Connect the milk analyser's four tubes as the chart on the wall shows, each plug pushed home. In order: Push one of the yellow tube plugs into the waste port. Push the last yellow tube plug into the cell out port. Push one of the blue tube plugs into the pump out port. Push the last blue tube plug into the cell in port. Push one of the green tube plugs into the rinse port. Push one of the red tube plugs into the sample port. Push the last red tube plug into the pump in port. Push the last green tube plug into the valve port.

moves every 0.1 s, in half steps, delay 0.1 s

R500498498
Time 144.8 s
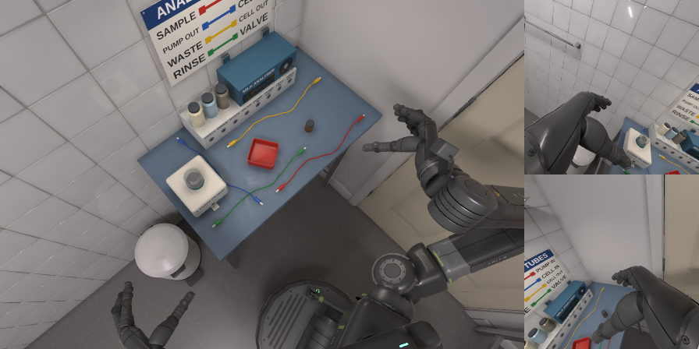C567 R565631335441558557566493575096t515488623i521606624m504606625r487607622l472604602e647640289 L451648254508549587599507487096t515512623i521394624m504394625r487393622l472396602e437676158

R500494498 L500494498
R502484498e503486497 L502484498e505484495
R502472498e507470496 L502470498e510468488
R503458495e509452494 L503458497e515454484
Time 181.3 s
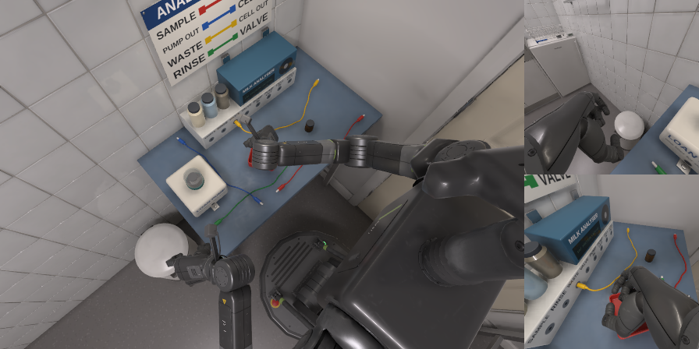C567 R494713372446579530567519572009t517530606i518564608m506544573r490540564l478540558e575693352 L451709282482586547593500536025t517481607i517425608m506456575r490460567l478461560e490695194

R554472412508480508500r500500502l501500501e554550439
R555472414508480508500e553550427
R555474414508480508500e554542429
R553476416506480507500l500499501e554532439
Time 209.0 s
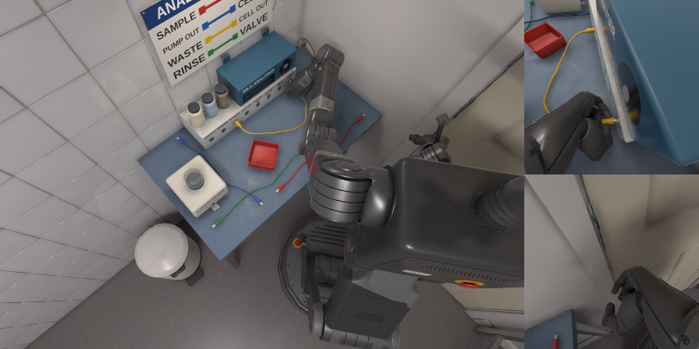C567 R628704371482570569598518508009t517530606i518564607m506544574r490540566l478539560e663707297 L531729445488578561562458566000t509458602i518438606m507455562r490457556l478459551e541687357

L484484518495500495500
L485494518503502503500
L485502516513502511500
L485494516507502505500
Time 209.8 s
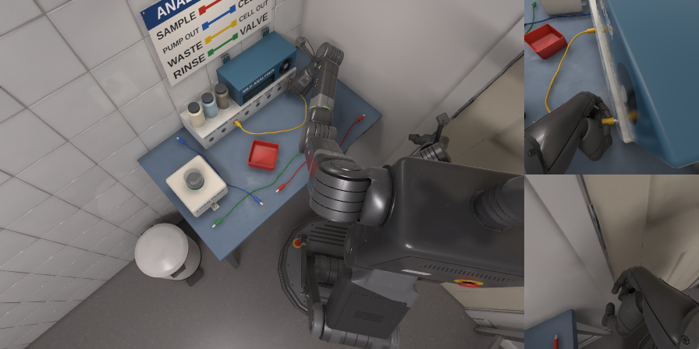C567 R627704371482570569598517508009t517530606i518564607m506544574r490540566l478539560e663707297 L531729445488579560562458567000t509457602i518438606m507455562r490457556l478459551e541686358

L485486516494502493500
L485492518498500498500
L485500518510502508500
L484498518510502508500
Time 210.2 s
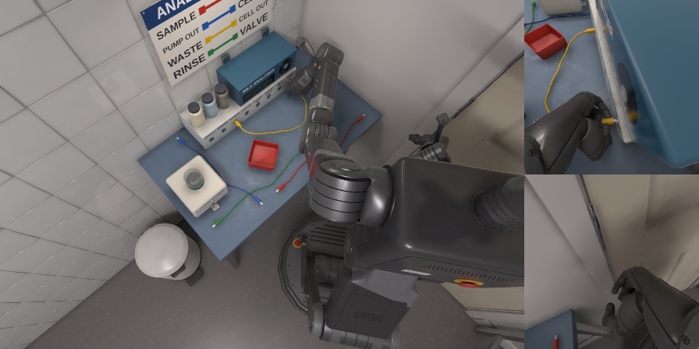C567 R627704371482570569598518508009t517530606i518564607m506544574r490540566l478539560e663707297 L531729445488579560562458567000t509457602i518438606m507455562r490457556l478459551e541686358

L482492520500502500500
hold
hold
hold
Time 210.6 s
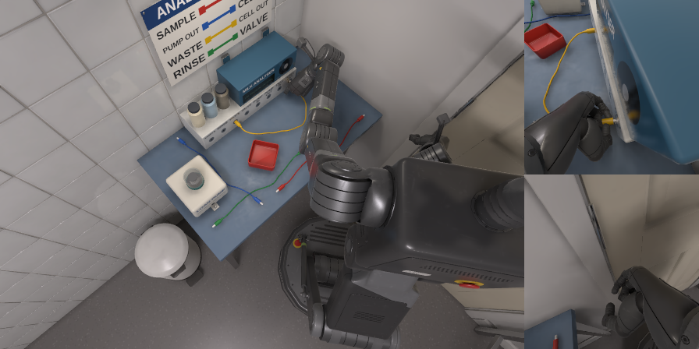C567 R628704371482570569598518508009t517530606i518564607m506544574r490540566l478539560e663707297 L531729445488579561562459566000t509457602i518438606m507455562r490457556l478459551e541686357

hold
L490492508
L494494499
L497496495
L498496490
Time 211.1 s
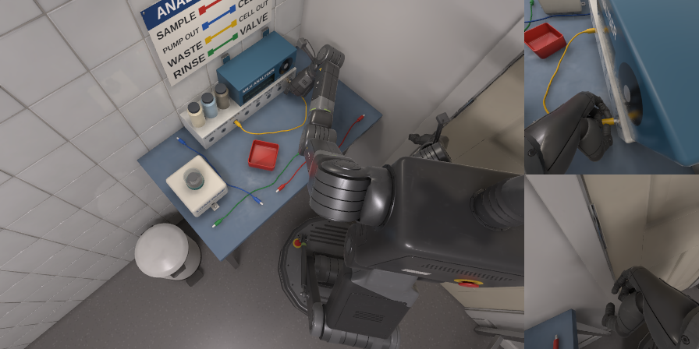C567 R627704372482571568598517508009t517530606i518564607m506544574r490540566l478539560e663707297 L531729444488578561563458566000t509458602i518439606m507455562r490457556l478459551e541687356

hold
hold
hold
hold
Li508531477
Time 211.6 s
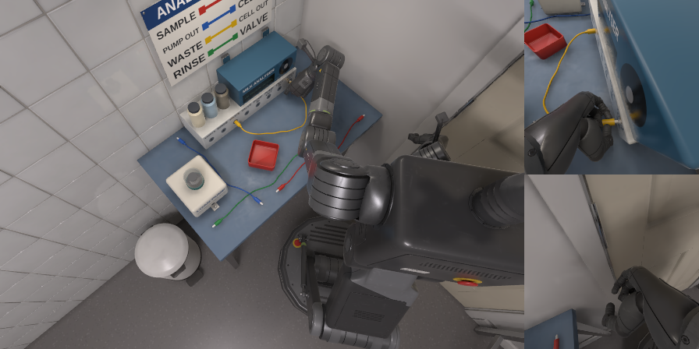C567 R627704372482571568598517508009t517530606i518564607m506544574r490540566l478539560e663707297 L531729444488578561563458566000t509458603i518440607m507455562r490457556l478459551e541688355

L499498496t511482487i506526483m500500503r500501502l500500501
L508498488500508500500t508497498i502512495m500501506r500501503l501502505
L514498480500514500500t506508503i500499500m500501510r500502508
L515496484500514498500t507508503i499496501m500501509r500501505l501502506
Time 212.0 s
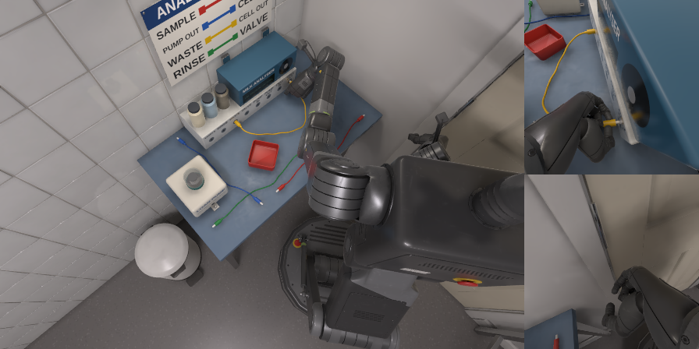C567 R627704372482571568598517508009t517530606i518564607m506544574r490540566l478539560e663707297 L532729443489578562565458564000t512463605i518442607m507456567r490459559l479460554e541689354

Lt505506502i499495501m500502504
L503498497t504504501m500500502r500500502l500500503
Lt501500500i500499500r500500502
Li500501500r500500502
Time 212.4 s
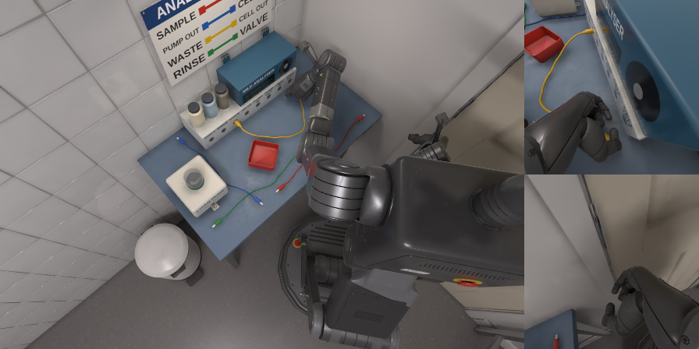C567 R627704372482571568598517508009t517530606i518564607m506544574r490540566l478539560e663707297 L534729441493578562567458561007t519470607i518437608m507457573r490459564l479461559e540691352

Lr500500502
hold
hold
L500496500502500502500t500496500i501505500
hold
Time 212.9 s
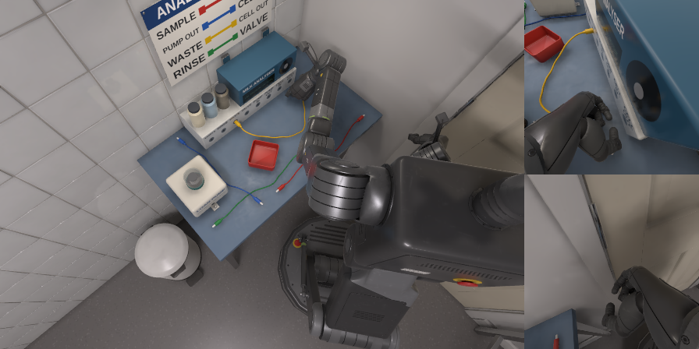C567 R627704372482571568598517508009t517530606i518564607m506544574r490540566l478539560e663707297 L534729441493578562567458561006t518468607i518438608m507457574r490460566l479461560e540691352

Li501505500
Lt499498499i500505499
Lt499498499i500505499
Li500505500
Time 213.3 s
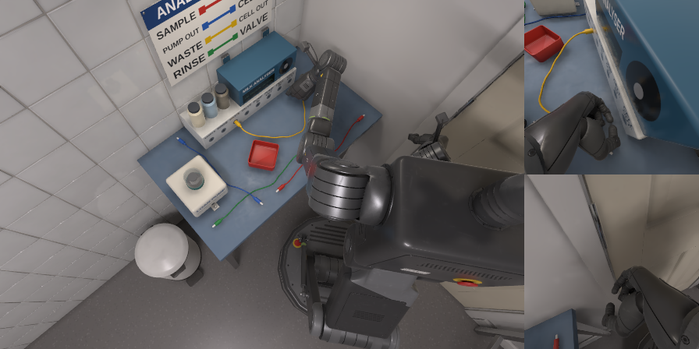C567 R627704372482571568598517508009t517530606i518564607m506544574r490540566l478539560e663707297 L534729441492578563568458561000t518464607i519445608m507457574r490460566l479461560e540692351

L498496502t500497500
L497494507t500497500
Lt500496500
Lt500496500
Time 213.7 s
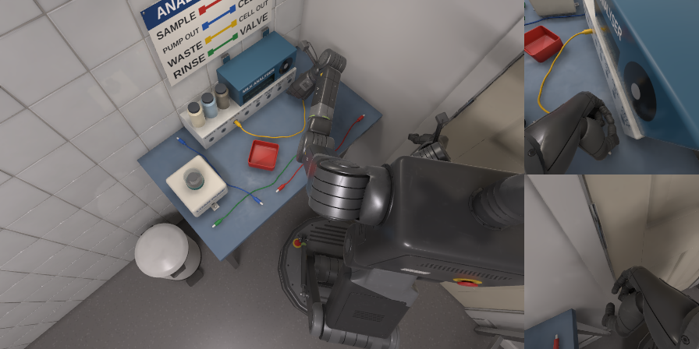C567 R627704372482571568598517508009t517530606i518564607m506544574r490540566l478539560e663707297 L533729442492578563568458561000t517461606i519448608m507457574r490460566l479461560e540691352

Lt500500499i500501499
Lt501498499i501504498m500500498r500500498l500500498
Lm500500497r500500497l500500497
L503496497498504500500t500499499i500502499r500500498l500500498
L507494492495510503500t500503500i499495500m499500500l501500500
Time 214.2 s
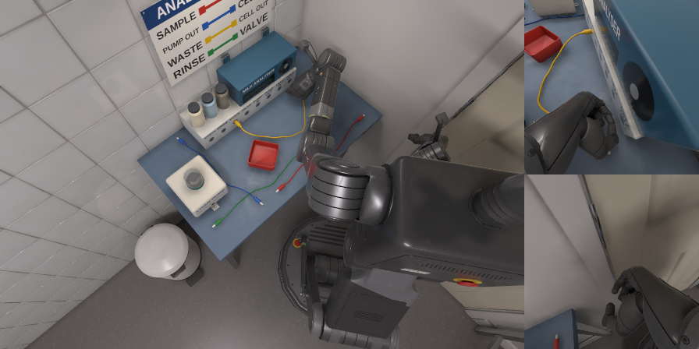C567 R627704372482571568598517508009t517530606i518564607m506544574r490540566l478539560e663707297 L533729442492578562568458561000t518460606i519449608m507457572r490460564l478461557e540691352

L511492487493520508500t500508500i499489500m500500502r500500502l500500502e486508491
L515490484492530512500t500509502i498488500m500500502
L516490482491536514500t500507501m500500502r500500502l500500502
L517490484489536517500t500503500i499496500
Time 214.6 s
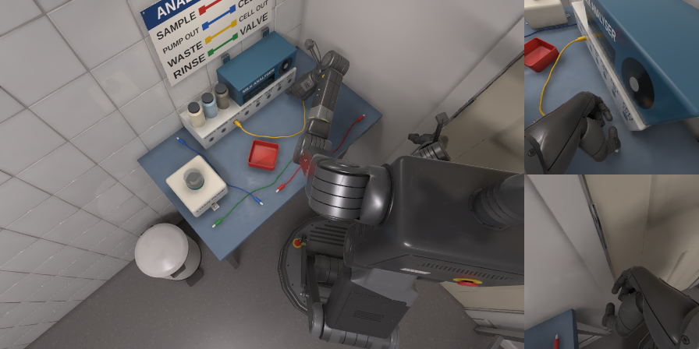C567 R627704372482571568598517508009t517530606i518564607m506544574r490540566l478539560e663707297 L536727440497580559578465551005t518468607i518438608m507457573r490460565l478461559e538692351

L515494484491536516500t500501499
L515494486493536516500
L515496486494538518500
L513496487496538517500
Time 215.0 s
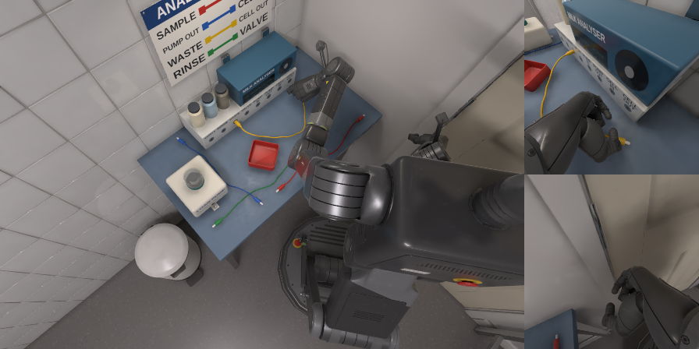C567 R627704372482571568598517508009t517530606i518564607m506544574r490540566l478539560e663707297 L539727437502584555592477532008t517470606i518436608m506457574r490460566l479461560e535695347

L513498487496536517500
L513498487498536517500
L513498487498536519500e465508481
L513500487500538518500e461508480
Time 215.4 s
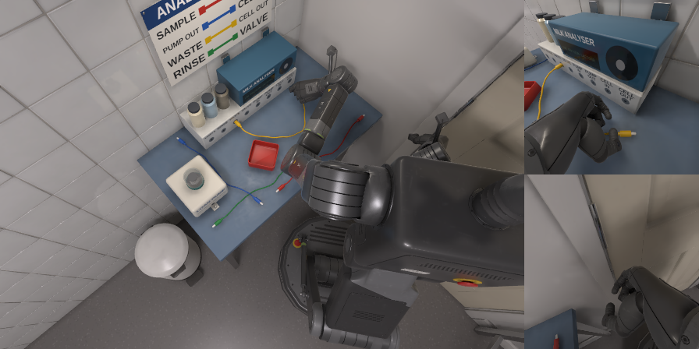C567 R627704372482571568598517508009t517530606i518564607m506544574r490540566l478539560e663707297 L541726434505585552599489508008t517470606i518436608m506457574r490460566l479461560e530697343

L512500489500532516500e465506483
L508500490501526512500
L507498494502516508500
hold
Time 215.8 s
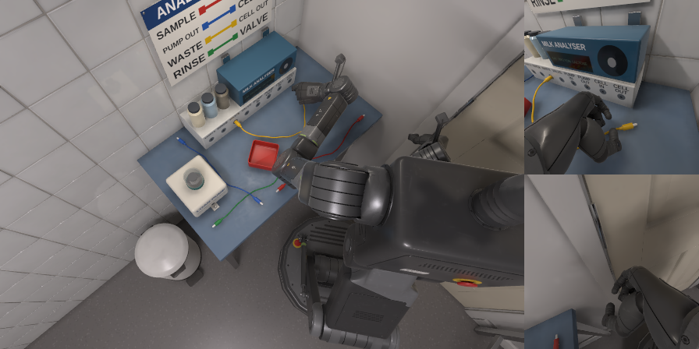C567 R627704372482571568598517508009t517530606i518564607m506544574r490540566l478539560e663707297 L543727432507586551599499488008t517470606i518436608m506457574r490460566l479461560e524698340

hold
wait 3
L500498500
L498498500
hold
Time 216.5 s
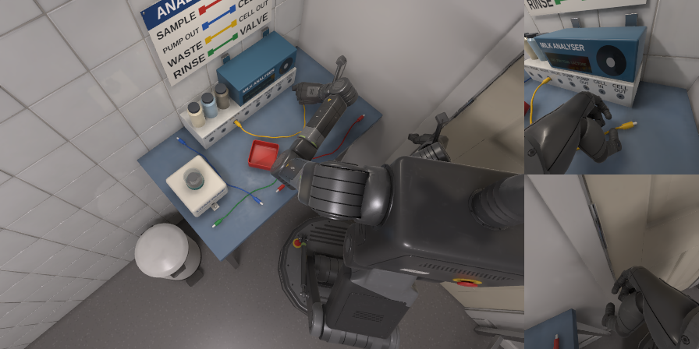C567 R627704372482571568598517508009t517530606i518564607m506544574r490540566l478539560e663707297 L544727432507586551599500486008t517470606i518436608m506457574r490460566l479461560e523699340

hold
hold
L502510510500496500500
L502524520500494500500
L504540528500492500500
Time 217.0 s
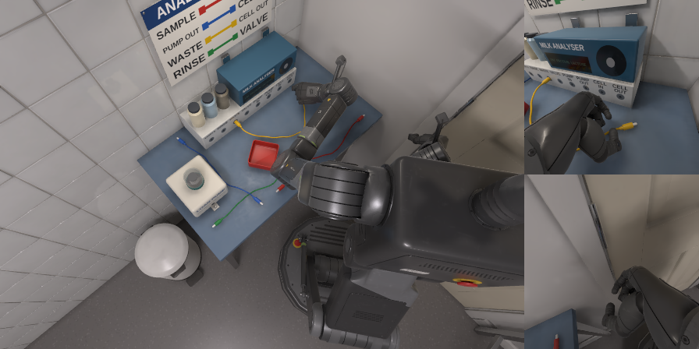C567 R627704372482571568598517508009t517530606i518564607m506544574r490540566l478539560e663707297 L543727433506586551599500487008t517470606i518436608m506457574r490460566l479461560e523699340

L502548528500494500500
L502540520500496500500
L500526510
L500510502
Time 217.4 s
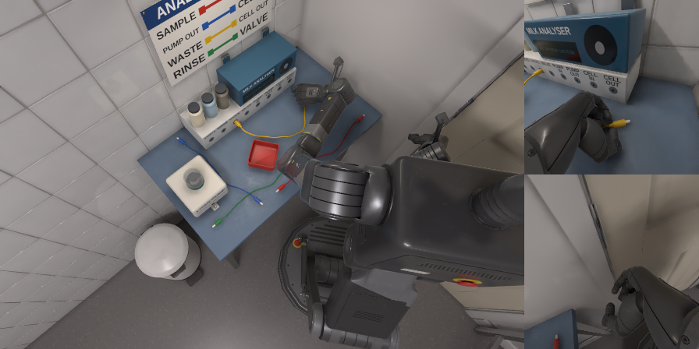C567 R627704372482571568598517508009t517530606i518564607m506544574r490540566l478539560e663707297 L544736438504586551600500491008t517470606i518436608m506457574r490460566l479461560e528698343

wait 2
Lt500501500
hold
Lt500495500i501505500
L500500500502500500500t500495500
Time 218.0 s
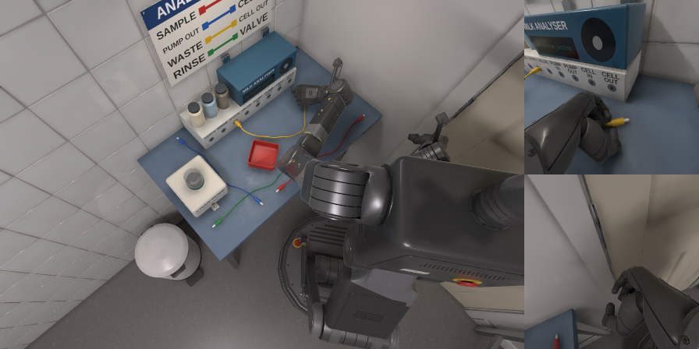C567 R627704372482571568598517508009t517530606i518564607m506544574r490540566l478539560e663707297 L544737438504586551600500491009t518470606i518436608m506457574r490460566l479461560e529698343

hold
L500500500i500505500
Li500505500
Lt500501499i500502499
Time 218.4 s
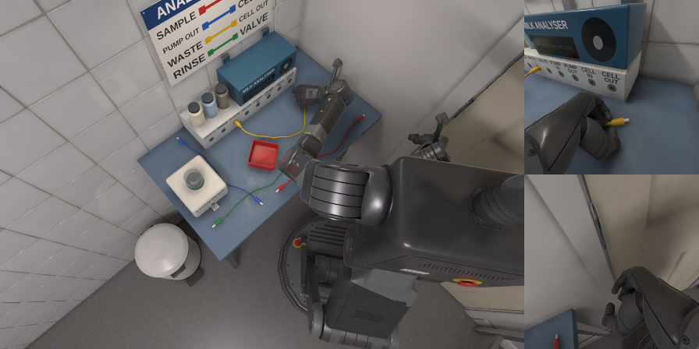C567 R627704372482571568598517508009t517530606i518564607m506544574r490540566l478539560e663707297 L544737439505585552600500491002t518466606i518441608m506457574r490460566l479461560e528698343

L502494498500498500500t501493496i502508495m500500498r500500498l500500498
L502482498500494498500t502486493i503513492m500500497r500500497l501500497
L502464498499488494500t501489495i502510495m500500497
L499448496499482488500t500496499i501504499m500500497r500500497l501499497
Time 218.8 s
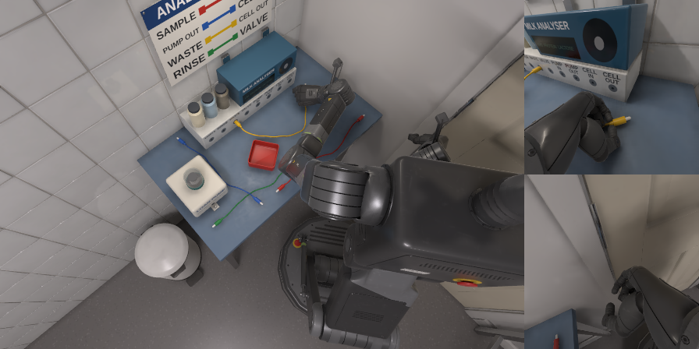C567 R627704372482571568598517508009t517530606i518564607m506544574r490540566l478539560e663707297 L544736438504586552600500493000t518463605i519446606m506457572r490460564l479461558e529698343

L498446492500474484500t500496499m500500497r500500497e509490514
L495454489502470481500i500505498m500500497l500500498
L497468488502468481500t500495498m500500497r500500497l500500498
L497480488502468481500
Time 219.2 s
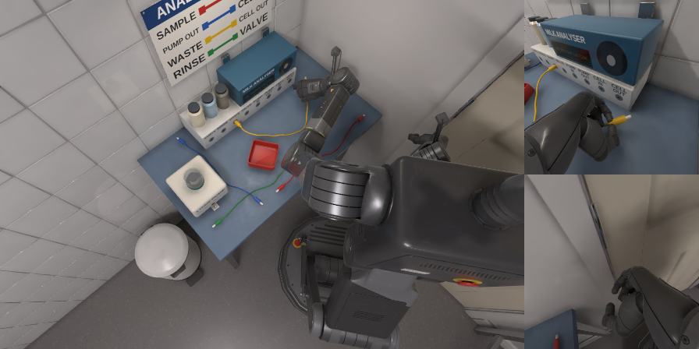C567 R627704372482571569598517508009t517530606i518564607m506544574r490540566l478539560e663707297 L543727437504585552599490509000t518463605i519446607m506457568r490460561l479460555e531696345

L497486488504466481500t500494497i501506497m500500497r500499497l500499498
L497492488504466481500
L497498488506466482500
L496502491506466482500m500499498r499499498l500499498
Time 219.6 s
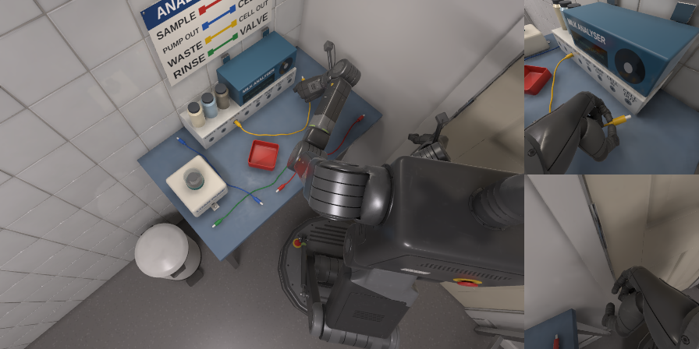C567 R627704372482571568598517508009t517530606i518564607m506544574r490540566l478539560e663707297 L543724435504583555592476530000t518463605i519446607m506457565r490459558l479459553e535696346

L496504491507466484500
L494506493507468484500
L493510497505468485500m500499499r500498499
L490514502503468487500
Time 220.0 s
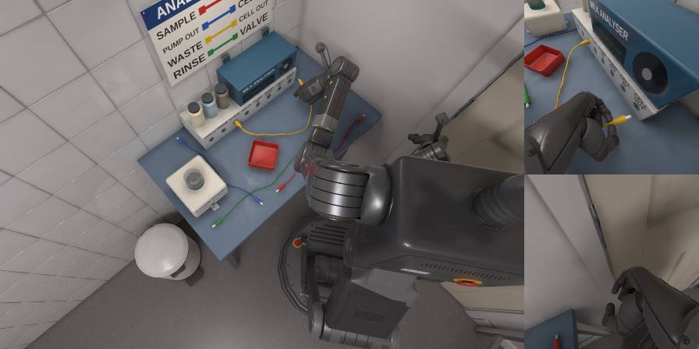C567 R627704372482571568598517508009t517530606i518564607m506544574r490540566l478539560e663707297 L542725434500581559580465548000t518463605i519446607m506456563r490458556l478458551e540696346

L491514504502472489500
L491512506501480494500
L495508505499490496500
L498504502500496498500
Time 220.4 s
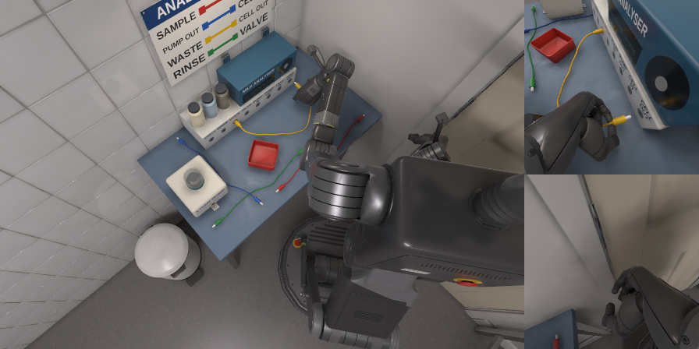C567 R627704372482571568598517508009t517530606i518564607m506544574r490540566l478539560e663707297 L540728434495580560567458561000t518463605i519446607m506455563r490457556l478458551e543695347

hold
hold
L498498500496500499500
L497498503494500499500
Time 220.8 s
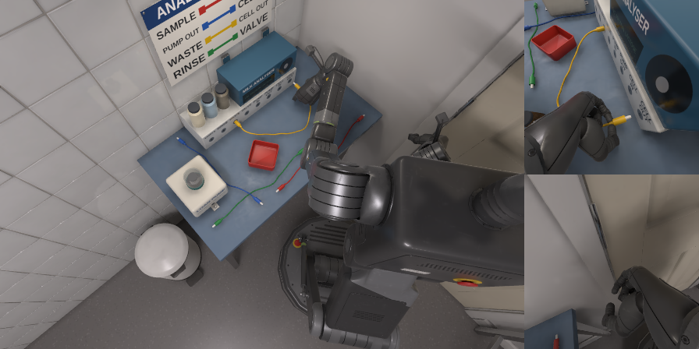C567 R627704372482571568598517508009t517530606i518564607m506544574r490540566l478539560e663707297 L539729435495580560565458563000t518463605i519446607m506455563r490457556l478458551e543694348

L492500508489502498500
L492502510485502497500
L490502510483502496500
L492500510485500495500
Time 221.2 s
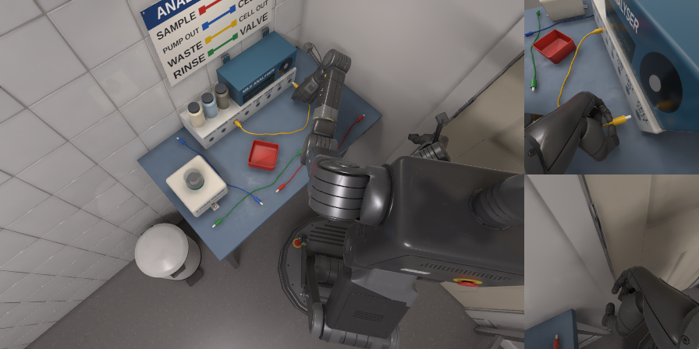C567 R627704372482571568598517508009t517530606i518564607m506544574r490540566l478539560e663707297 L538729436496584554566461565000t518463605i519446607m506455563r490457556l478458551e543691352

L493500506489500496500
L495498503493500497500
L495500503
L493498508
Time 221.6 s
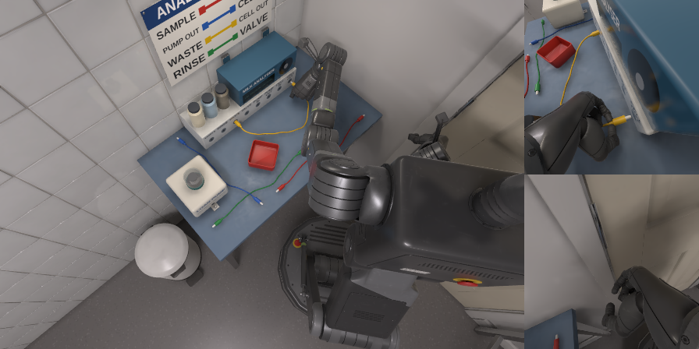C567 R627704372482571568598517508009t517530606i518564607m506544574r490540566l478539560e663707297 L537730437498588547565465568000t518463605i519446607m506455563r490457556l478458551e543687356

L493498508
L493496508
L493496508
L493494508t501494497i501507497
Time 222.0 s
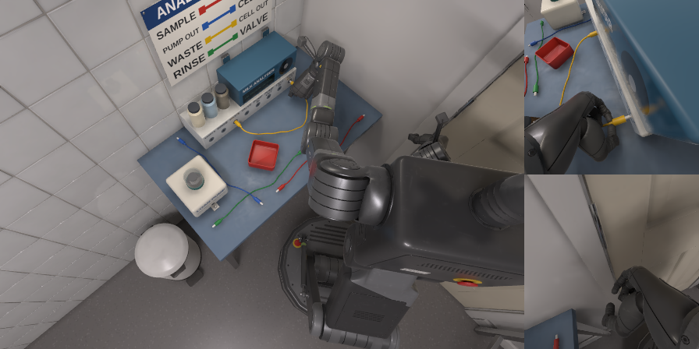C567 R627704372482571568598517508009t517530606i518564607m506544574r490540566l478539560e663707297 L536730439499589546565465568000t517463605i519446607m506455563r490457556l478458551e543686357

Lt502492496i502508496
Lt502491496i502510495
Lt502489495i502511494
Lt502488493i501513492
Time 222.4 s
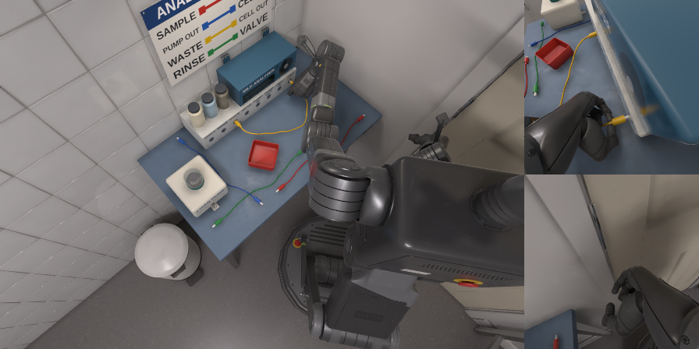C567 R627704371482571569598517508009t517530606i518564607m506544574r490540566l478539560e663707297 L536730439498589546565466568000t517462605i520446607m506455563r490457556l478458551e542685358

Lt503486492i502514491
L495496507t504479485i504521484m500500501r500501501l500500501
L492494510t506471476i506527475
L491494514t506471476i507528475
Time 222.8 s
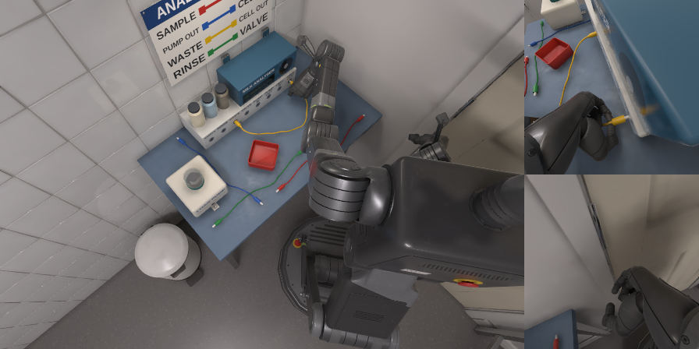C567 R627704372482571569598517508009t517530606i518564607m506544574r490540566l478539560e663707297 L535730439498589546565466568000t517460604i519447606m506455563r490457556l478458551e542685358

L489492517t506474479i506526478r500499500
L488492519i507527477m500500499r500499499l501500499
L484492520t507474478i507527476
L482492520t507474477i507528475
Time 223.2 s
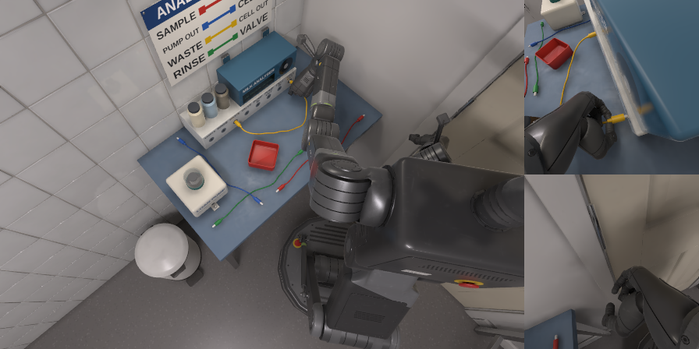C567 R628704371482570569598518508009t517530606i518564607m506544574r490540566l478539560e663707297 L536730440499589546564466568000t517456603i519448606m507455563r490457556l478458551e543684359

L482494520
hold
hold
hold
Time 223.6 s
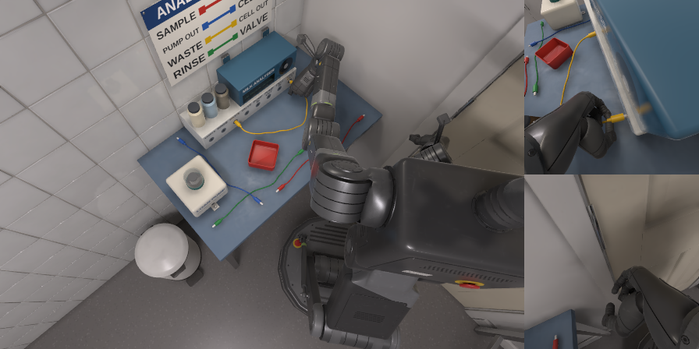C567 R628704371482570569598518508009t517530606i518564607m506544574r490540566l478539560e663707297 L535730440499589546564466568000t516455603i519446606m507455562r490457556l478458551e543684360

L482494520
L480496523500502502500
L479496525
L477494528
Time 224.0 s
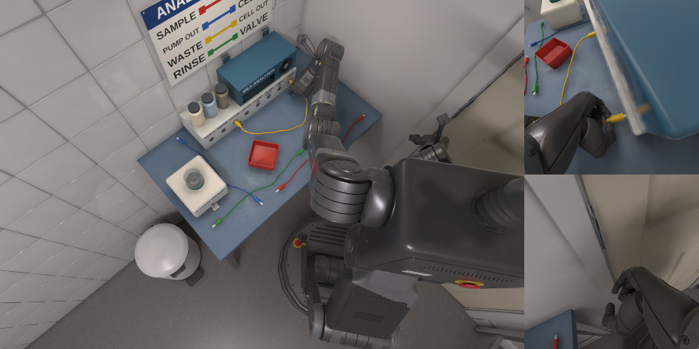C567 R628704371482570569598518508009t517530606i518564607m506544574r490540566l478539560e663707297 L535730440498589546565466569000t516455603i519446606m507455562r490457556l478458551e543683360

L474494528
L473492526
L474490522
hold
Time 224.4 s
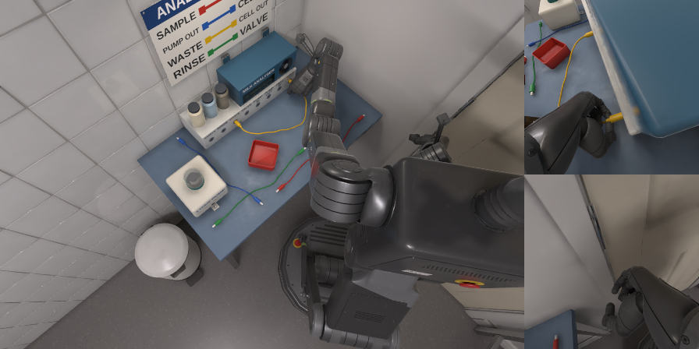C567 R628704371482570569598518508009t517530606i518564607m506544574r490540566l478539560e663707297 L535731442498589545565466568000t516455603i519446606m507455562r490457556l478458551e543682361

hold
L486490511
L495494503
L500496498
L503498495e495506495
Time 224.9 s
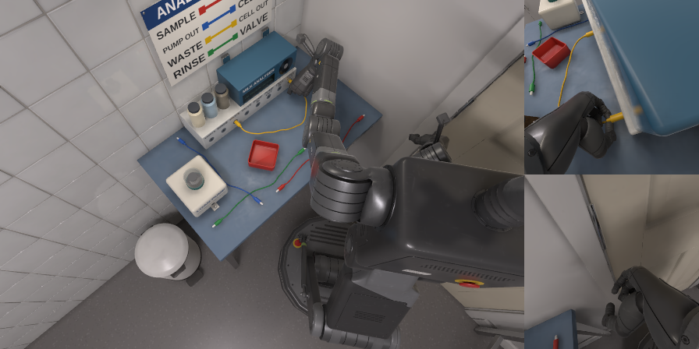C567 R627704372482570569598517508009t517530606i518564607m506544574r490540566l478539560e663707297 L535731442498589546565466568000t516455603i519446606m507455562r490457556l478458551e543683360

L503496495
hold
Lt506478481i506527479l500499500
Lt506480483i506525481
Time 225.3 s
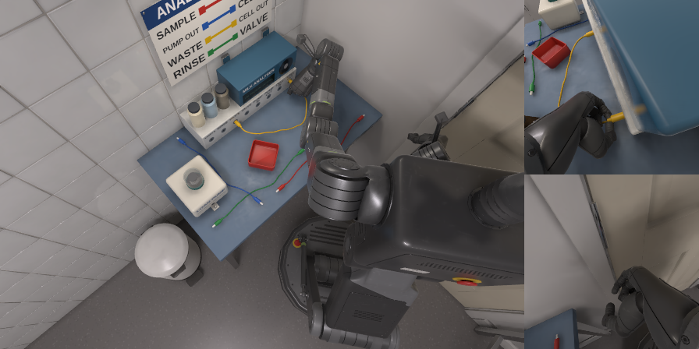C567 R627704372482571568598517508009t517530606i518564607m506544574r490540566l478539560e663707297 L535731442498589546565466568000t516455603i519446606m507455562r490457556l478458551e542683360

Lt506478480i506527478
Lt506480483i506524481m500500501l500500501
Lt503492495i502512492m500501505r500500503l501502503
Lt501507502i499495500m500502508r500502505l501503506
Lt501514503i498489502m500500506r500502506l501502505
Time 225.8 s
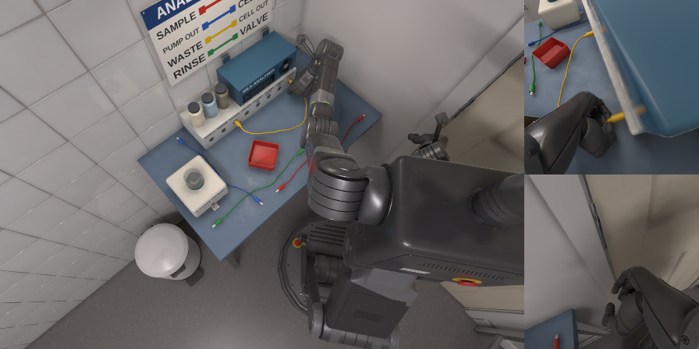C567 R627704372482571568598517508009t517530606i518564607m506544574r490540566l478539560e663707297 L535731441498589546565466568000t517456604i519447606m507455564r490457556l478458552e542683360

Lt501516503i498486502m500500506l500501503
L502496498t500511501i498490501m500500506l500500502
Lt500503500i499497500r500500502l500500502
Li500501500m499500504
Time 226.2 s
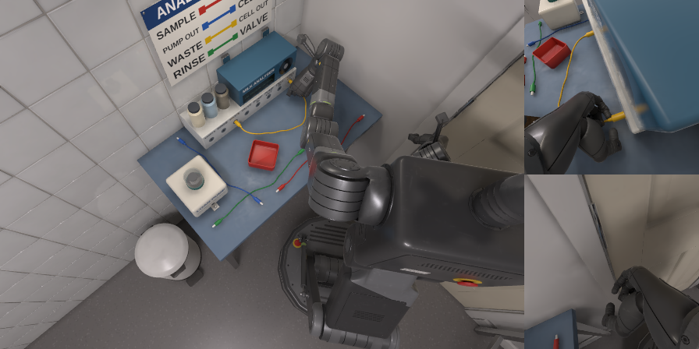C567 R627704372482571568598517508009t517530606i518564607m506544574r490540566l478539560e663707297 L535731441498589546565466568010t517471607i518435608m507457572r490459562l478461557e542683360

L499492494500502500500m499499503r500500502l500500502
L498480490500506502500r500500502
L491468479501514504500
L484462465501526504500m500500499r500501501
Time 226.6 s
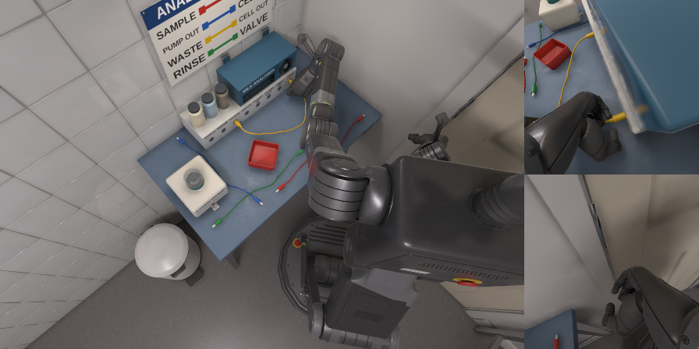C567 R627704372482571568598517508009t517530606i518564607m506544574r490540566l478539560e663707297 L535729441499589546566466567009t517470606i518435608m506457576r490459565l478461559e542684359

L477466452501534504500r500501501
L475472444499540504500
L477478444499542506500m500500499
L477482444499544506500
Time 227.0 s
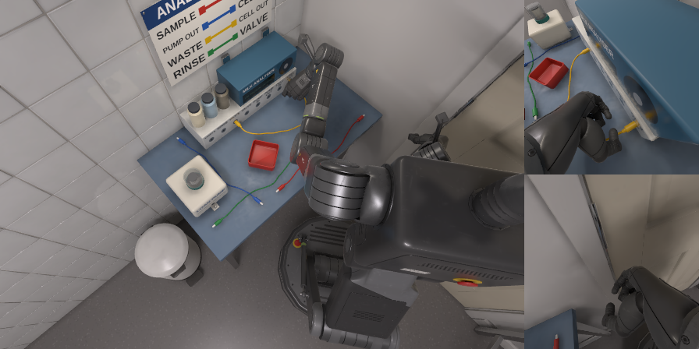C567 R627704372482571568598517508009t517530606i518564607m506544574r490540566l478539560e663707297 L532723433506589546579468552009t517470606i518435608m506457575r490460566l478461559e534693350

L478486446499544506500e434528441
L476488446499542504500
L476490446499542504500
L478492446499542504500
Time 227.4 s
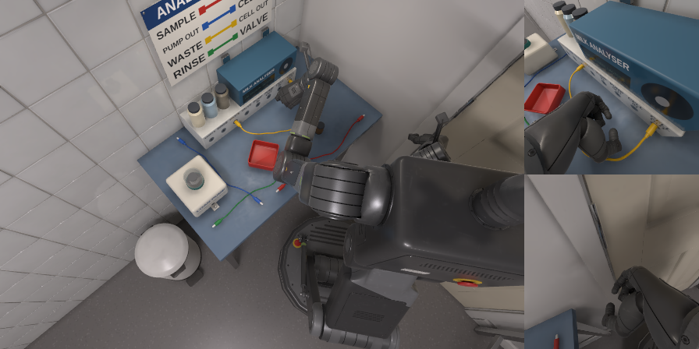C567 R627704372482571568598517508009t517530606i518564607m506544574r490540566l478539560e663707297 L527720422515589543592472526009t517470606i518435608m506457574r490460566l478461559e522699338

L478492446499544506500
L478492446501542506500
L476492446501542506500e428496434
L476494446501542504500e426490433
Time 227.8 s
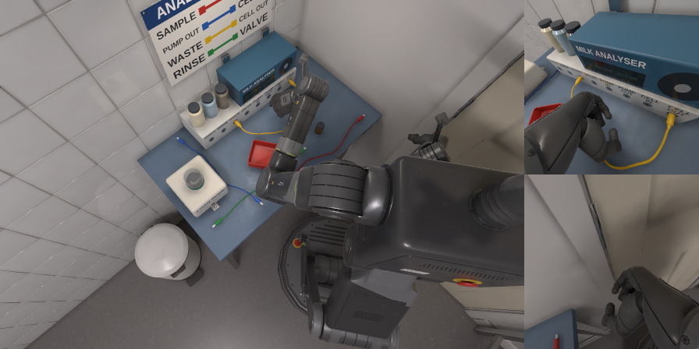C567 R627704372482571568598517508009t517530606i518564607m506544574r490540566l478539560e663707297 L523719411524590537597475498009t517470606i518435608m506457574r490460566l478461559e510701326

L476496448501542504500e427482430
L478496448501542504500
L478496448501544504500
L480496447503544503500
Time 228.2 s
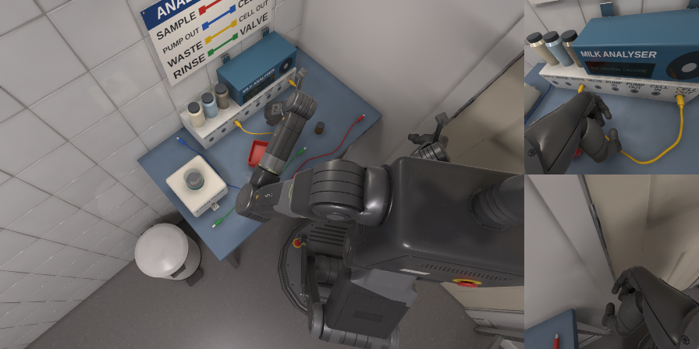C567 R627704372482570569598517508009t517530606i518564607m506544574r490540566l478539560e663707297 L518718400531590530593478471009t517470606i518435608m506457574r490460566l478461559e495698312

L480498447503542505500
L480498447503542505500
L478498449503542503500
L478496449503544503500
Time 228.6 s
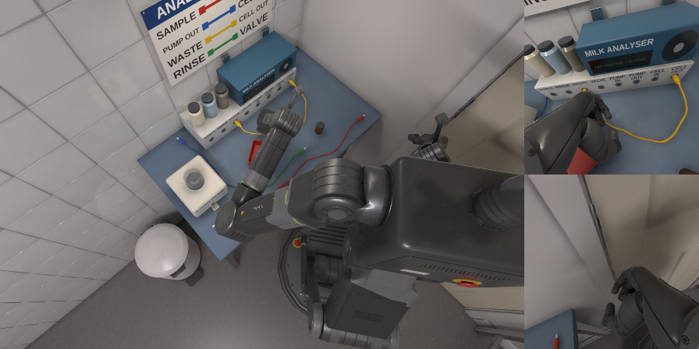C567 R627704371482571569598517508009t517530606i518564607m506544574r490540566l478539560e663707297 L514718389535591522581482445009t517470606i518435608m506457574r490460566l478461559e484691297

L480496449503542503500
L480498449505542503500
L480500447505542503500
L480500447505544503500
